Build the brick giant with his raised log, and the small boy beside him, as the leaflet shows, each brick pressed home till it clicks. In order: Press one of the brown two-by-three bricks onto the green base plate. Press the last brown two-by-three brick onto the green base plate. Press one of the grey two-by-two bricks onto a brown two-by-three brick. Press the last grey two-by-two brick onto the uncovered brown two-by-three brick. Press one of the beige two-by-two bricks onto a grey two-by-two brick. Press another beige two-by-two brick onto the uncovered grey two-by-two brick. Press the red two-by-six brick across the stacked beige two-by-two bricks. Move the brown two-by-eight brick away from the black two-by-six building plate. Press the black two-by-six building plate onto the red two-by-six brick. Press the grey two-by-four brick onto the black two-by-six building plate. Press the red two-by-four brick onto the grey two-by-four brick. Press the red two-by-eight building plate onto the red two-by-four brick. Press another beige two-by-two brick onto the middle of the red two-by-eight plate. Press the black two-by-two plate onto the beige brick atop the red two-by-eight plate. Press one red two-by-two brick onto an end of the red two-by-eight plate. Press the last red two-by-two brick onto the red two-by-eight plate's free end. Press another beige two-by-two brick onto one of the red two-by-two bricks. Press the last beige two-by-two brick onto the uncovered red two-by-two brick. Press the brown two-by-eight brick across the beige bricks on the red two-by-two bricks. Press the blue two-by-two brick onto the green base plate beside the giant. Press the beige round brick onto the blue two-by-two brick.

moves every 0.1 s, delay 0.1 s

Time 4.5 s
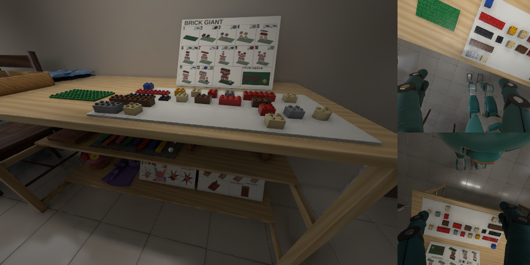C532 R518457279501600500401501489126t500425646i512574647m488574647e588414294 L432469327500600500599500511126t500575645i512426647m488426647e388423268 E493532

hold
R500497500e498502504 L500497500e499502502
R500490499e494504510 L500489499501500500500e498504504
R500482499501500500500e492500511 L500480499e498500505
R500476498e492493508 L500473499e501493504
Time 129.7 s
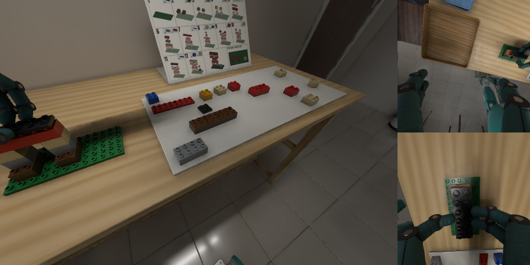C546 R428538288500600499454501589025t500477629i512519631m488519631e496460311 L370469232500600500578500563126t500575645i512426647m488426647e389433163 E461546

R502517501
R503520501t500516491
R503520501
hold
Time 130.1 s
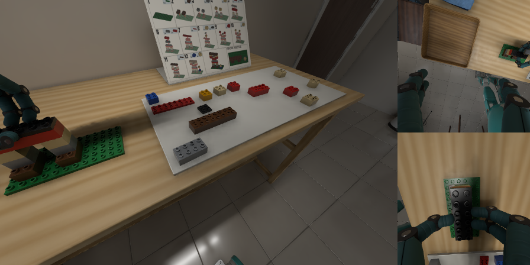C546 R428540289499600499454500589026t500476628i512519629m488519629e496462312 L370470232500600500578500563126t500575645i512426647m488426647e389433163 E461546

hold
R503513500
R503511500t500512497i500490497m500489497
R502503500t500504499i500496499m500496499
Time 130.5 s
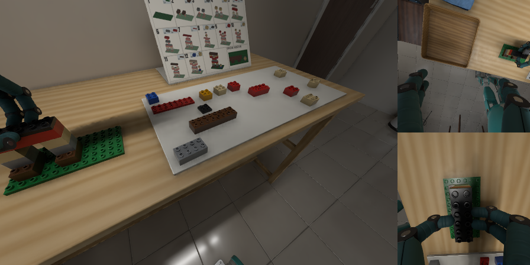C546 R428541288500600499455501589026t500477626i512519629m488519629e496462312 L370470232500600500578500563126t500575645i512426647m488426647e389433163 E461546

R501495500t500499500i500501500m500500501
R500493499t500498500i500502500m500502500
Rt500497499i500503500m500503500
R500499500t500495500i500507500m500507499
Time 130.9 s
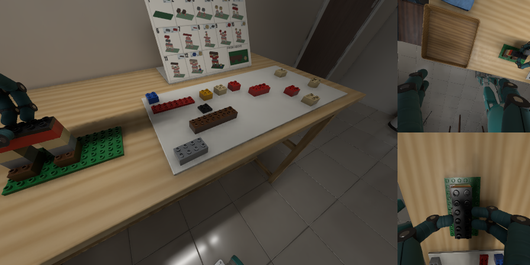C546 R428538288501600499454501589028t500475626i512521629m488520630e496461311 L370469232500600500578500563126t500575645i512426647m488426647e389433163 E461546

Rt500494502i500509501m500509501
hold
Rt500498502
Rm500502500
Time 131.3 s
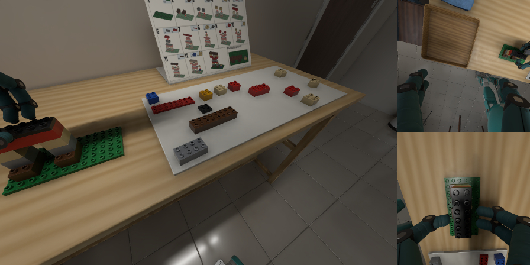C546 R428538288501600499454501589043t500469628i512529630m488529630e496461311 L370469232500600500578500563126t500575645i512426647m488426647e389433163 E461546

R500500500t500500501m500501500
R501493500t500499501i500502500m500502500e501492501
R502484500
R513481500
R527485500500499500500t500499500
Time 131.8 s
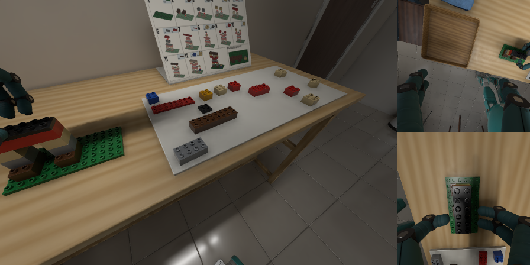C546 R429534288500600499454501589046t500468629i512531630m488531630e498456314 L370469232500600500578500563126t500575645i512426647m488426647e389433163 E461546

R539491502
R547498502
R550505502500499499500e534493524
R550509502e534495521
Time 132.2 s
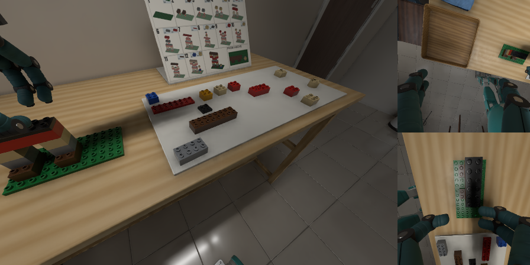C546 R447531289500600500453500588047t500467629i512531630m488531630e512452324 L370469232500600500578500563126t500575645i512426647m488426647e389433163 E461546

R549511502e534498519
R550512501499499500500
R550513501
R549513502500499499500
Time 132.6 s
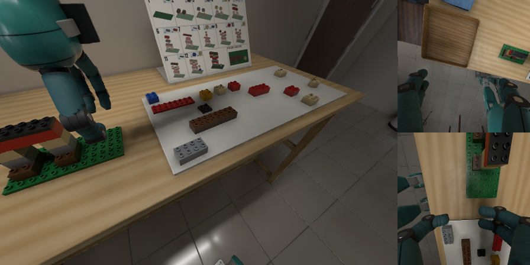C546 R467535289500600500452500588047t500467629i512531630m488531630e523452331 L370469232500600500578500563126t500575645i512426647m488426647e389433163 E461546

R549513502
R549513502500499499500
R542514502e531503506
R533516501
